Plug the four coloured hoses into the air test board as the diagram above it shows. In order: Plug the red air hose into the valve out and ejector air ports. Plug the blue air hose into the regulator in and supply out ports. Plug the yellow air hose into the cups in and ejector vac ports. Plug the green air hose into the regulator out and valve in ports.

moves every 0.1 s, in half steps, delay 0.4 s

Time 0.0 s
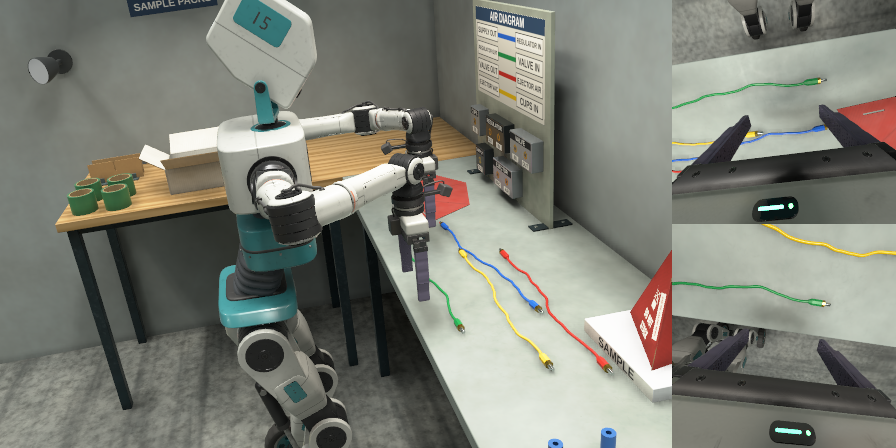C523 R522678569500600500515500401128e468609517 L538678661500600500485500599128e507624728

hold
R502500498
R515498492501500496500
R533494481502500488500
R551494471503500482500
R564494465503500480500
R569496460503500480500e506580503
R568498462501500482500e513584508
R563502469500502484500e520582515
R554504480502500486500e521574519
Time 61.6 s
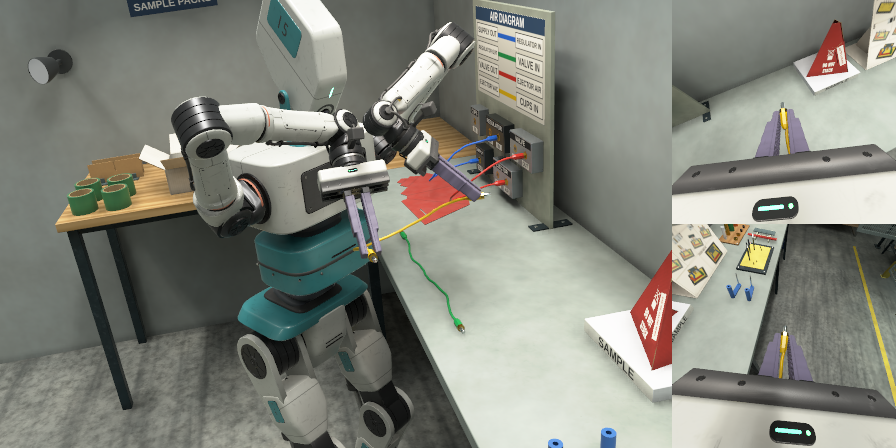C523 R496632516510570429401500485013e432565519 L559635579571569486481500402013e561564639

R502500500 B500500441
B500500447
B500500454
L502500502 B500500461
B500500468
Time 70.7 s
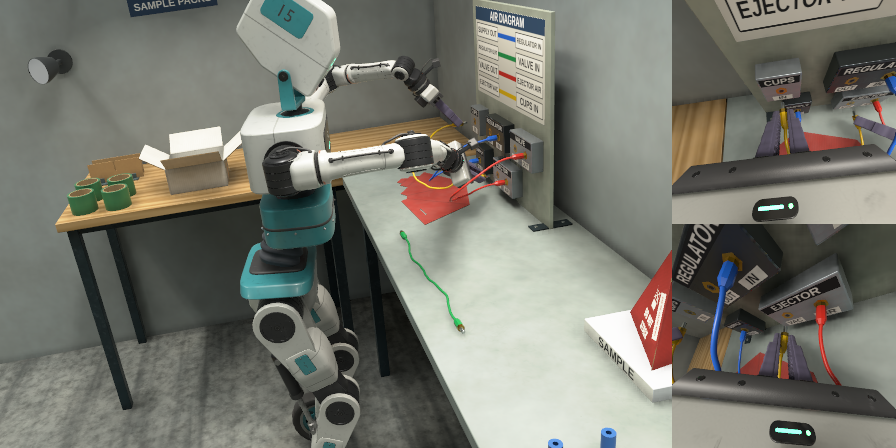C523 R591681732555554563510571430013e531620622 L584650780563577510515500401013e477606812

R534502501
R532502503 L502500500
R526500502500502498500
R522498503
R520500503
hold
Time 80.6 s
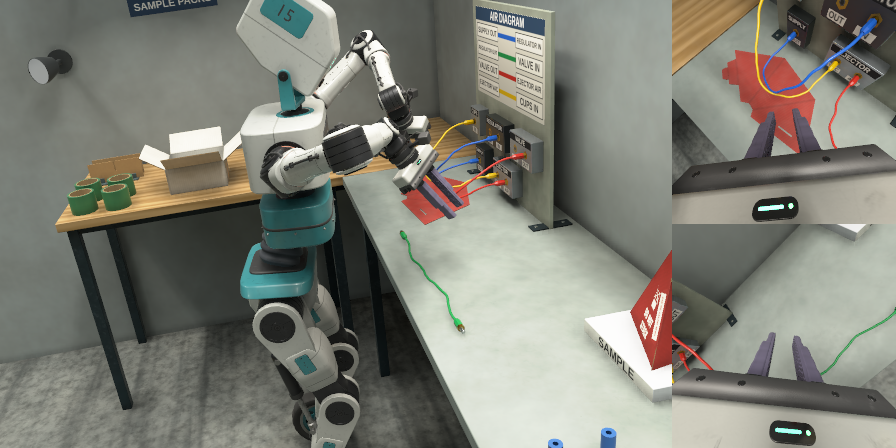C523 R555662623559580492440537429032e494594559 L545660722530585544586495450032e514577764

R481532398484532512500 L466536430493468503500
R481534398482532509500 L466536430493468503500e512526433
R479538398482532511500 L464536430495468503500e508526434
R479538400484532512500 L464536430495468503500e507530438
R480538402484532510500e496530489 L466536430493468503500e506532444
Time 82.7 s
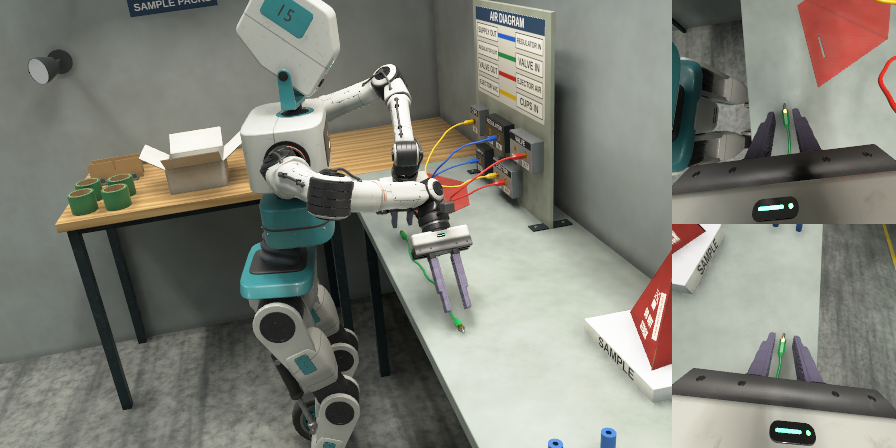C523 R542689554512577437402500482032e483613548 L523690678493590543599500517032e526597717

R500512500 L500514500
hold
hold
hold
R500500500500500500468 L500500500500500500468
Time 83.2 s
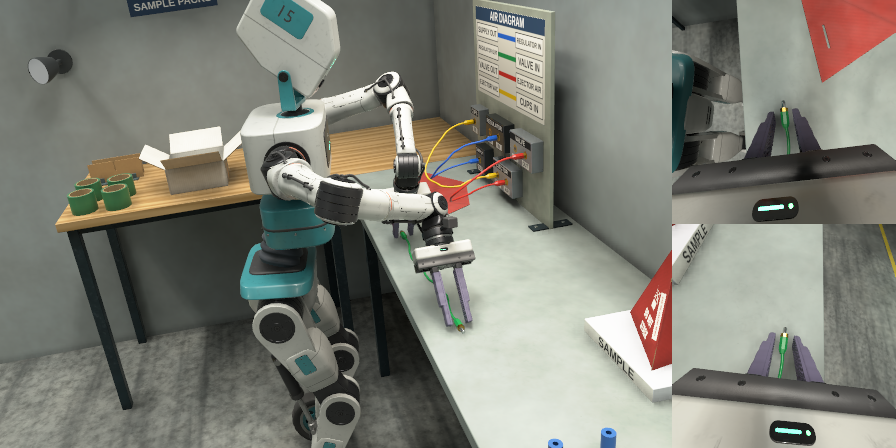C523 R543698554509577436401499485032e487616549 L523698678492590543598500518032e527602716

hold
hold
hold
hold
hold
hold
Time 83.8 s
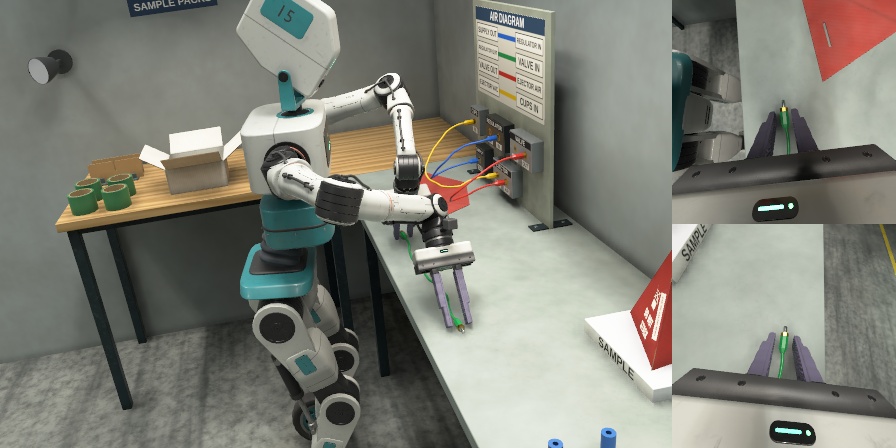C523 R543698554509577436401499484024e487616549 L523698678492590543598500518017e527603716

hold
R500476502 L500476498
R501452506 L504450499e493468505
R510436526500492500500 L514432512500508500500
R525432546500482500500 L524426526500518500500
R537436566500472500500 L536428542502528500500
R545444580500466500500 L547430554502534500500
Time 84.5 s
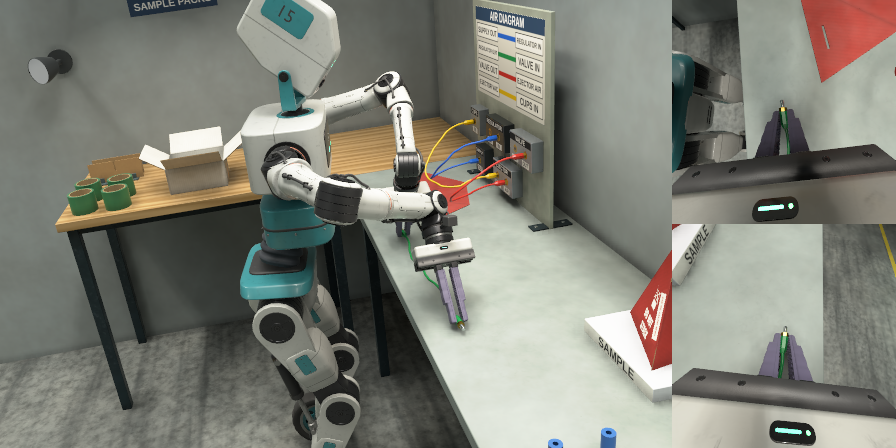C523 R543694555510577436401499484013e486616549 L524695678492590543598500517013e527602716

R548448584500464500500 L548432558500536500500e488454563
R548448586500464500500 L548434558500538500500e484456564
R546448586500464498500 L548436556502538500500e484466566
R546450586500464498500 L548438556502536500500e484472566
R545452588500464500500 L546442556502536500500
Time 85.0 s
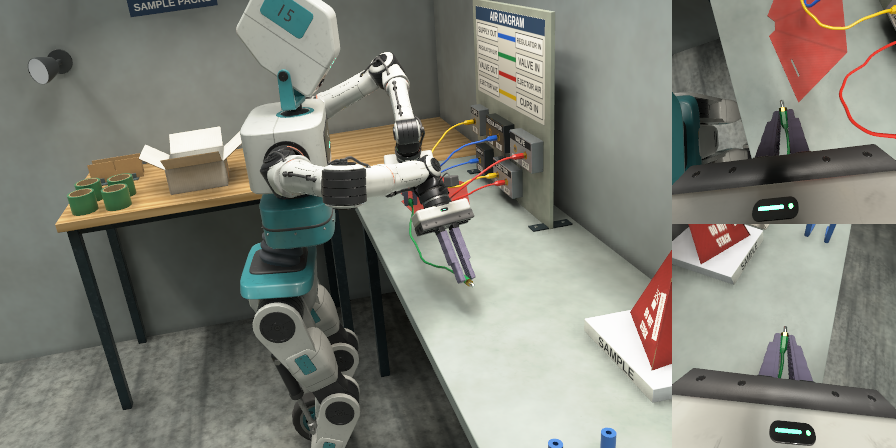C523 R551678571524577440407500462013e490609552 L533675688503590543600500494013e525590727

R543454591500464500500 L545448553500536500500
R538458595502466500500e529466539 L545456553500534500500
R536462596502466500500 L543462551500534500500
R533466600500466498500 L541470549502534500500
R531470602500468498500 L539476546502532498500
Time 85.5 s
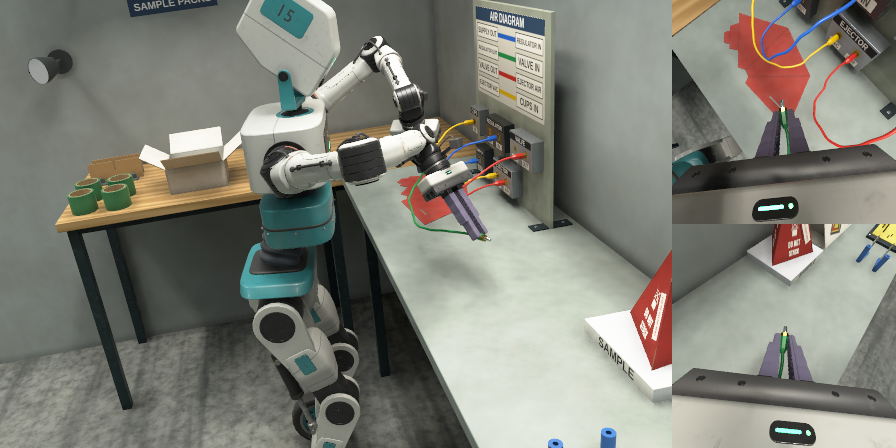C523 R564664595543576452426499433013e500601560 L546658704517590540591500459013e521580746

R529474603500470500500 L538484544500530498500e479504556
R527476605500470500500 L536490542500530500500e477508555
R525478605502470500500 L534496542500530500500e480514554
R523480605502470498500 L534496542500530500500
R523480605500470498500 L534498542500530500500
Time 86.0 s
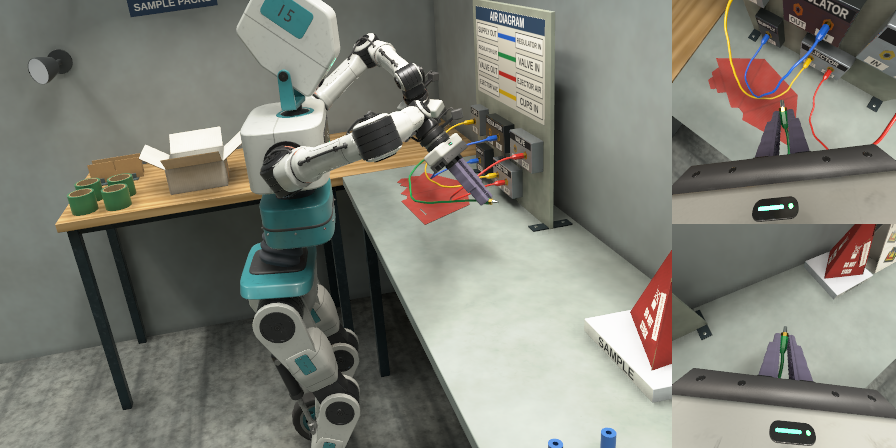C523 R573654623556576468450500413013e509594573 L558649717530590533574500433013e516580765

R522482607500470500500 L534498542500530500500
R522480609502470500500 L534498542500530500500
R522480607502470498500 L534496540500530498500
R523480605500470498500 L534496540500530498500
R523482605500470498500 L534496540500530500500
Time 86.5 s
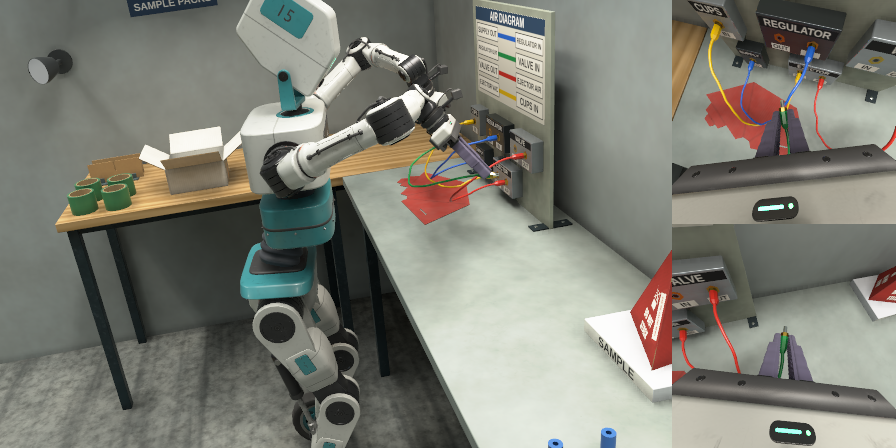C523 R580648652563576485477500403013e517590588 L567648729537590523552500414013e510584780

R527488605502472498500 L538500540500528500500
R532498598502474498500 L543502537500524500500
R535514574500484498500 L547508525502516500500e501510504
R538530546500494498500 L545512513e511502492
R531528525 L534510505500502498500
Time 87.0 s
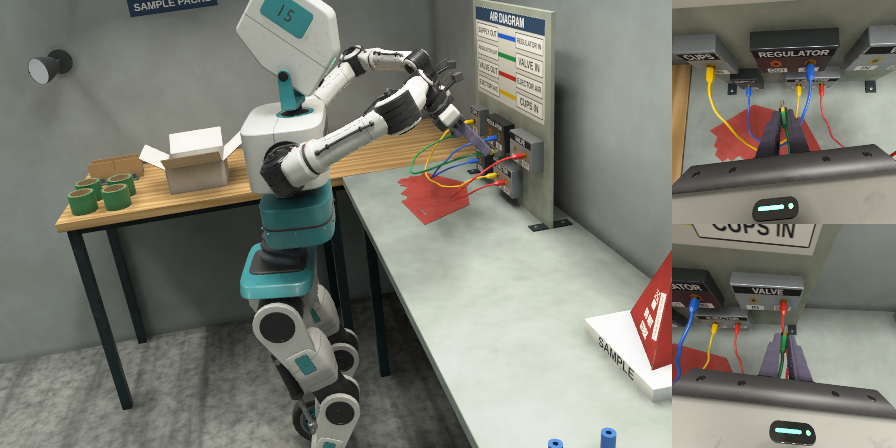C523 R586643682564576503505500400013e523590605 L577647740542590511525500403013e504591792

R520520513 L520506503
R511510508500500500500 L510502501
L504502501
R502502500
L500500500
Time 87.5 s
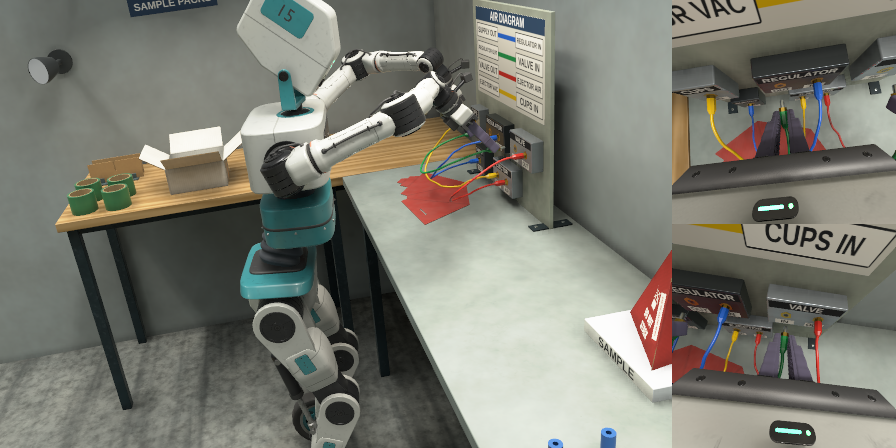C523 R595648697564576510515500401013e526595619 L588650745543590507515500401013e505594793

hold
hold
L516500502500500502500
L530502504
L532504503
L526500504
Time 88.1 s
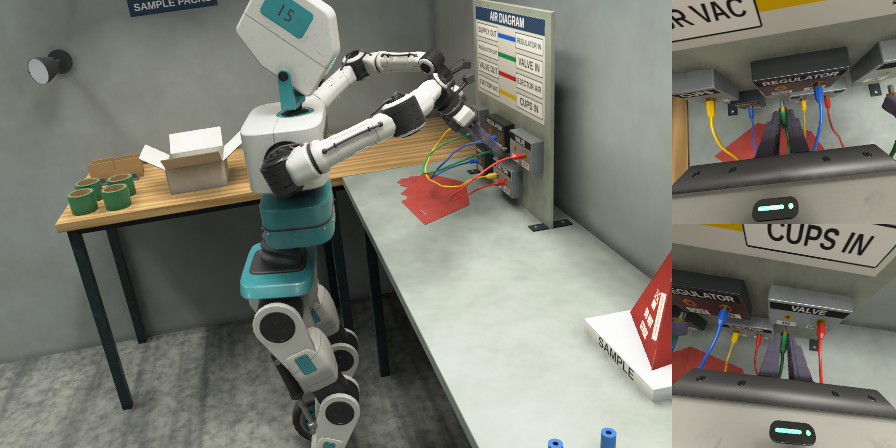C523 R596649698564576510515500401013e527596621 L589650745544590507515500401013e505595793

L522498503500500498500
L518500503
L514502504
hold
hold
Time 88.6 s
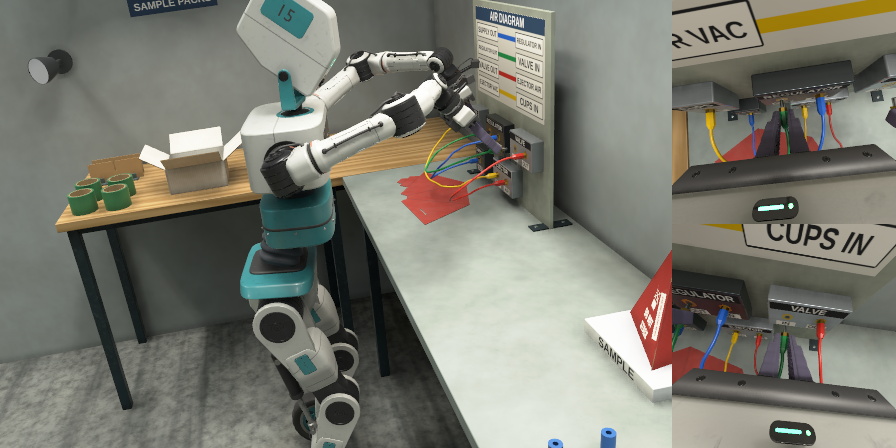C523 R596649698564576510515500401013e527596621 L595650746543590507515500401013e509595790

hold
L518500503501500496500
L530498504501500494500
R502502500 L540498506501500492500
L545498507
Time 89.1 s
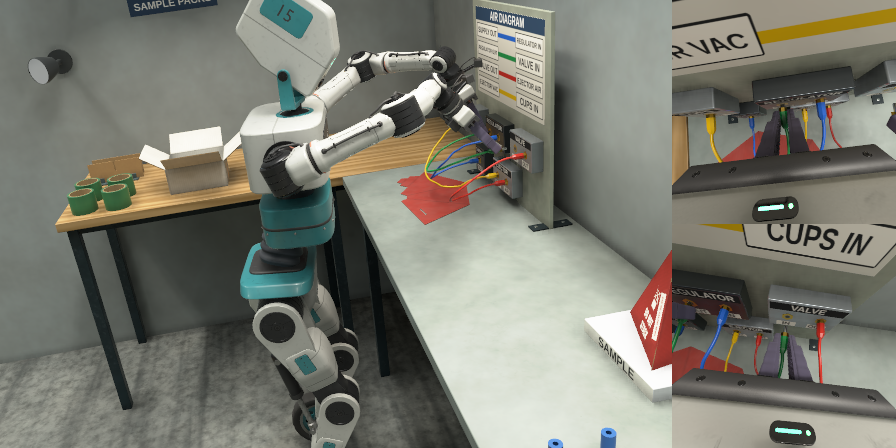C523 R596649698564576510515500401013e527596621 L597650746543590507515500401013e510596789

L540496506
L535498507
L518498503499498492500e491494507
L500500500499498496500e486492510
L496500499
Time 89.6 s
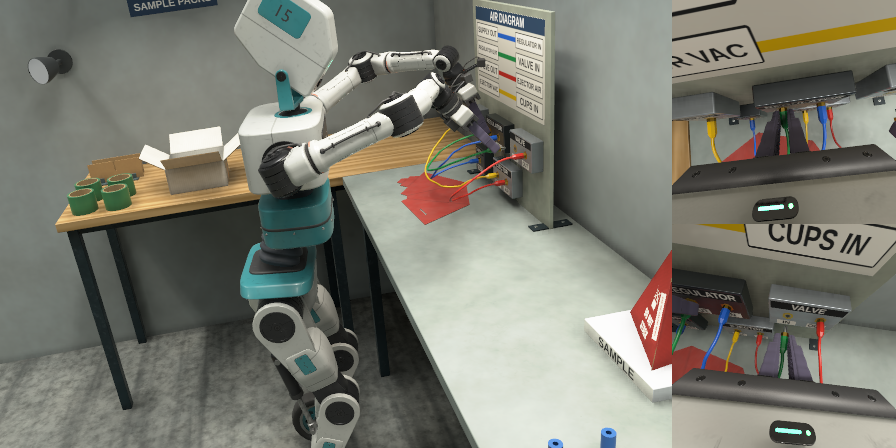C523 R595648698565576510515500401013e527596621 L599650747542591507515501401013e512596787

L496500499
hold
hold
L496500497500500502519
hold
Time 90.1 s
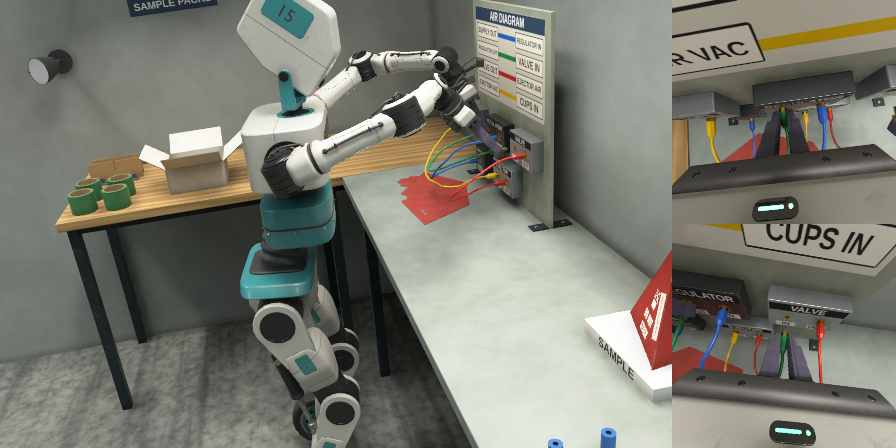C523 R597649698564576509515500401013e527597621 L599650747543590507515500401013e510595788

L496500499
hold
hold
hold
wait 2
L490482499
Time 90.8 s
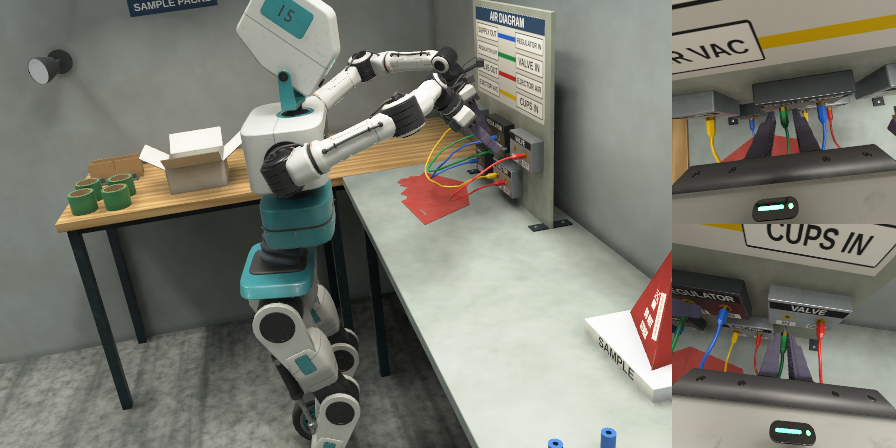C523 R596649698564576510515500401013e527597621 L598650747543590507515500401032e510595788

L479464495
L457460491
L437466490
L436476492
L447486492e473490518
L465494493e482492511
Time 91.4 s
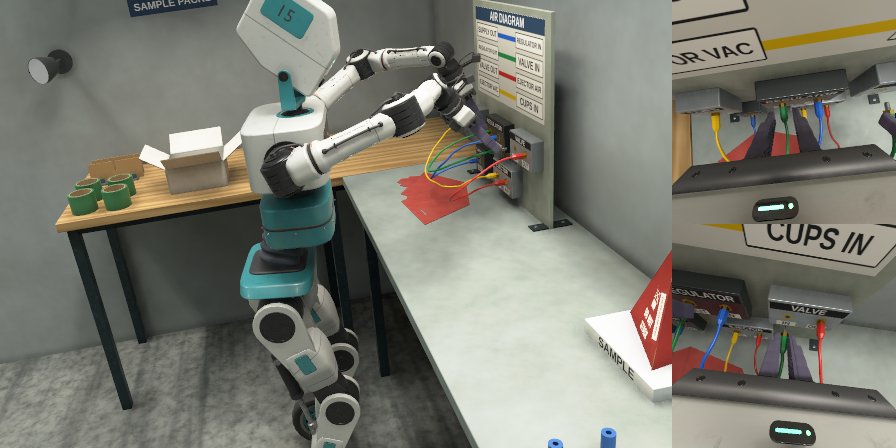C523 R596649698564576510515500401013e527597621 L595645746543590507515500401032e509594789

L478498497e491496507
L488498498
L494500499
L498500500
hold
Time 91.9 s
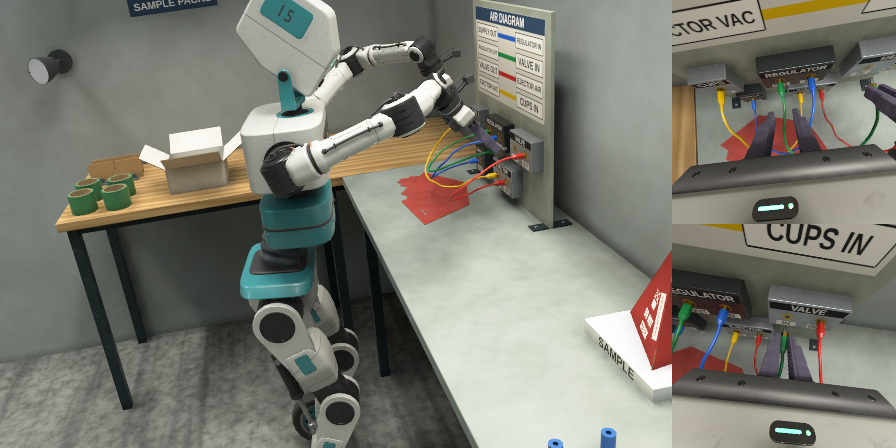C523 R596649698564576510515500401013e527597621 L581640744543590507515500401032e502591794

hold
R516502500
R530504501
R532504503
R526502504
R520500503
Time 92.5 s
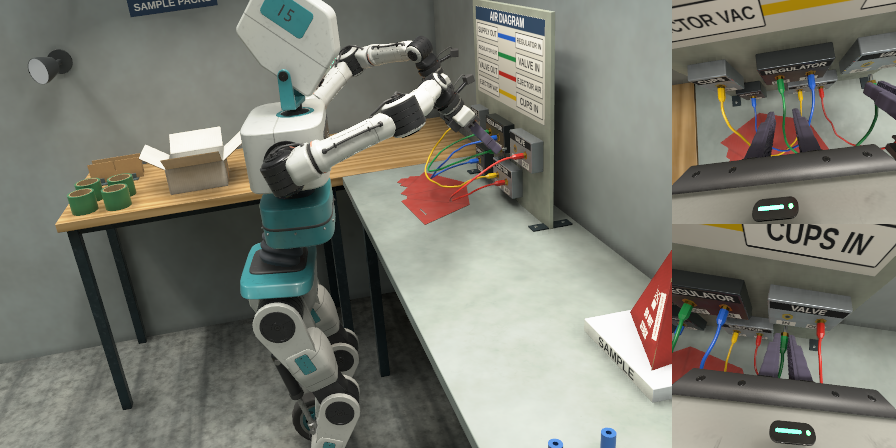C523 R597649698564576510515500401013e527596621 L580640744543590507515500401032e501591794

R518500503
R514498502500500498500
hold
hold
hold
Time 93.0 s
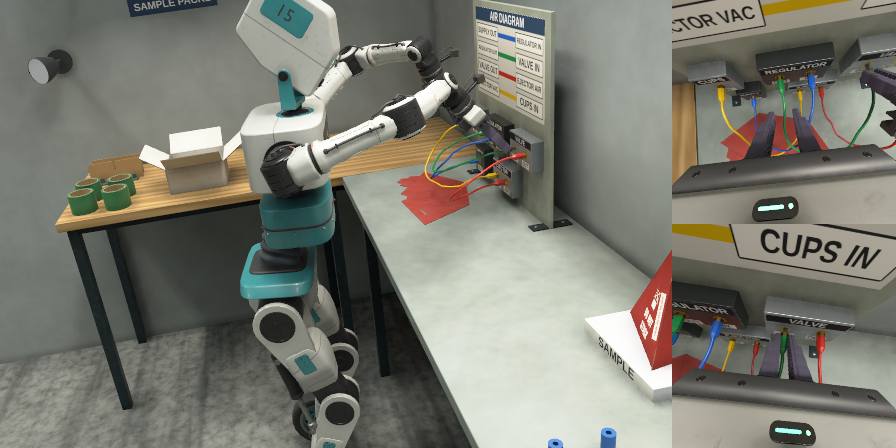C523 R604650699564577510515500401013e527599624 L579640744543590507515500401032e501591794

R520498501501498496500
R530498504501498494500
R538496506501500492500
R545496507503500490500
R544496505
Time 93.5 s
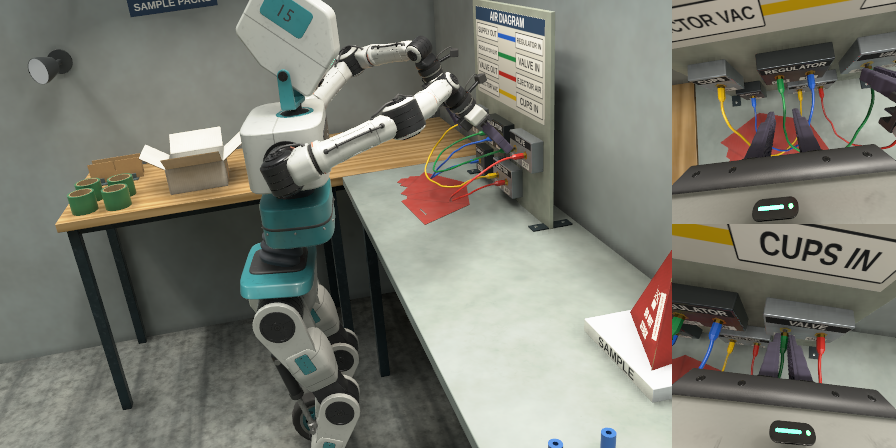C523 R604650699564577509515500401013e527599625 L579640744543590507515500401032e501591794

R534496503
R516498502503500494500
R498500500502500498500
R494500499
R494500499
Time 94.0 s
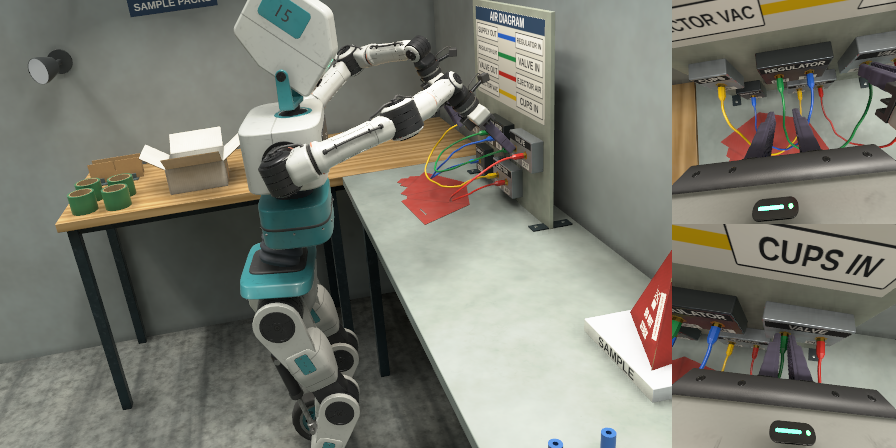C523 R606650699563577509515500401013e527600628 L579639743543590507515500401032e501591794

hold
hold
R494500499498500502519
hold
hold
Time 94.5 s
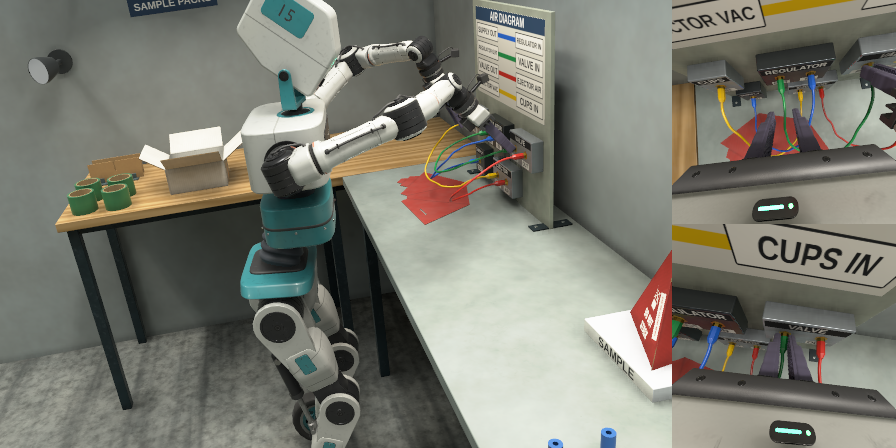C523 R606650699564576510515500401013e528600625 L580640744542590507515500401032e501591794

hold
hold
hold
hold
hold
hold
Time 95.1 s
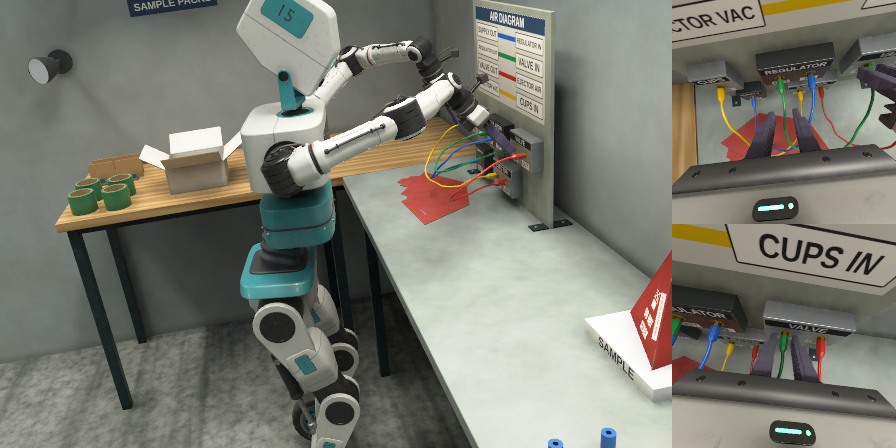C523 R605650699564576510516500401032e528600626 L580640744543590507515500401032e501591794

R486484498500500500524 L494492499500500500524
R470468496 L488484498
R445462492 L480472497
R427460489 L474462496
R419454488 L468456495
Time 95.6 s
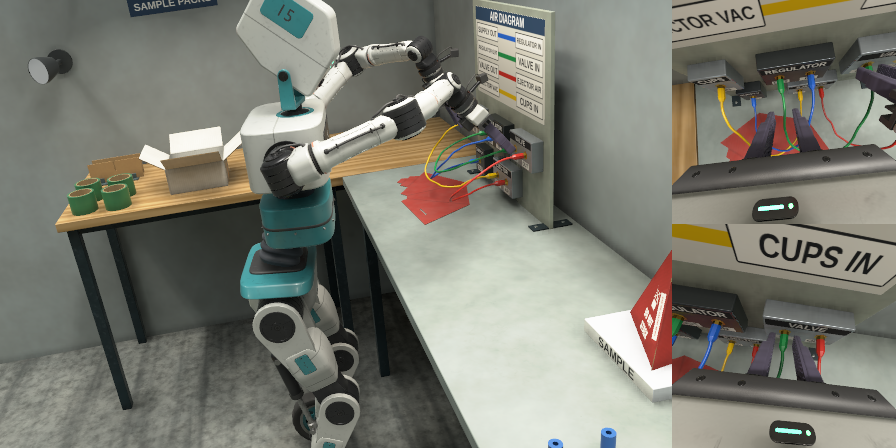C523 R605650699564577510515500401032e527599626 L579640744542590507515500401032e501591794

R419448488 L466454495
R429436489 L468458495
R441428491 L474464496e486482498
R456438493 L482472497
R470458496e483472495 L488482498
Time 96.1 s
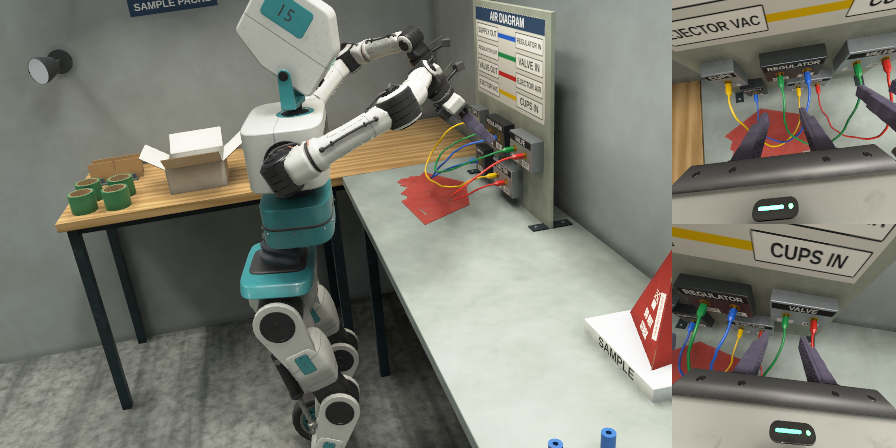C523 R587638696564576510516500401056e525591618 L573631743543590507515500401056e499588795

R484480498 L494492499
R496494499
hold
hold
hold
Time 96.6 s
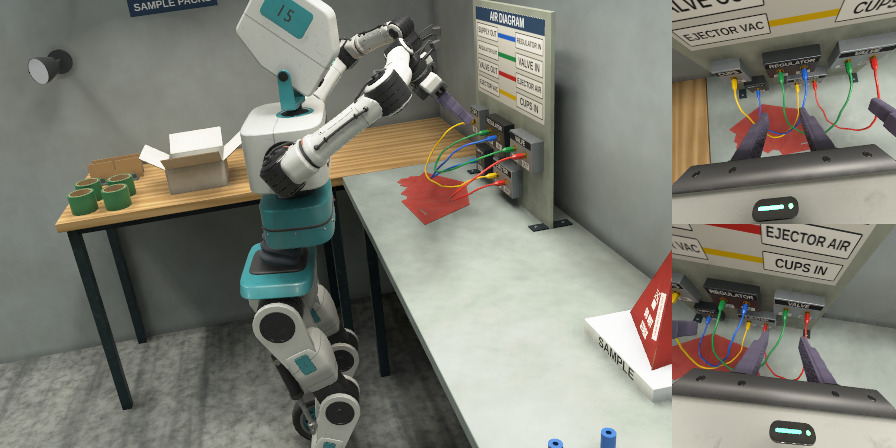C523 R575623694564576510516500401056e519581614 L567623742543590507515500401056e496585795

hold
R500500500
hold
hold
hold
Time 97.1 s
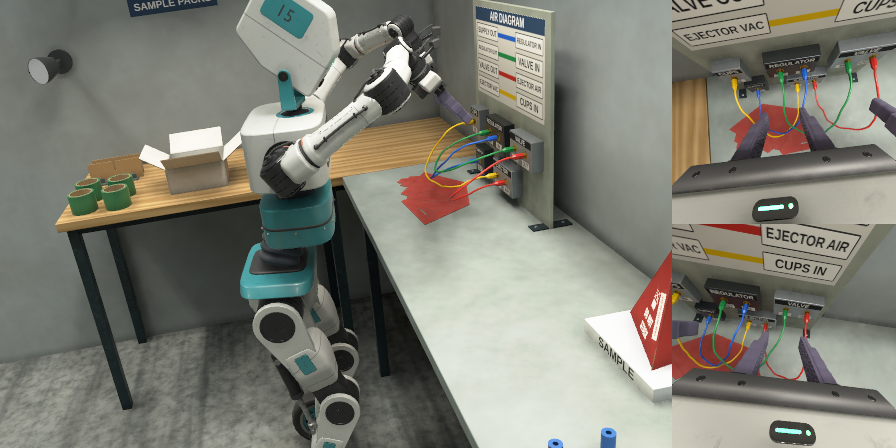C523 R574623694564577510515500401056e518580614 L567623742543590507515500401056e496585795

hold
hold
hold
hold
hold
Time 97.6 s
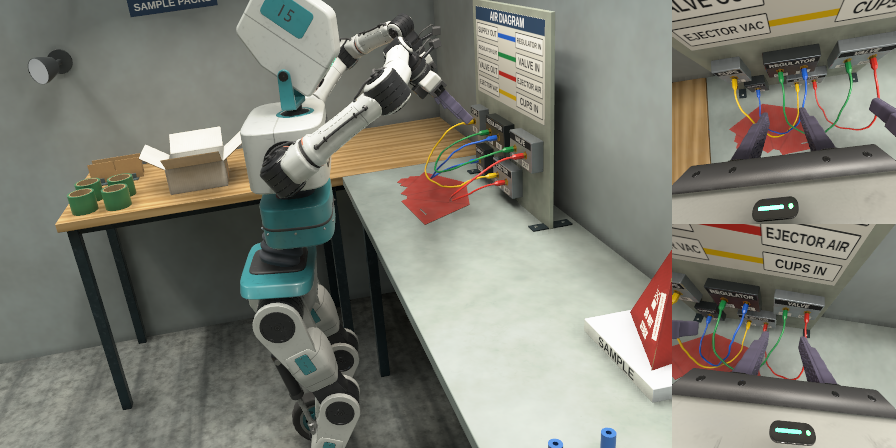C523 R574623694564577510515500401056e518580614 L567623742543590507515500401056e496585795

done
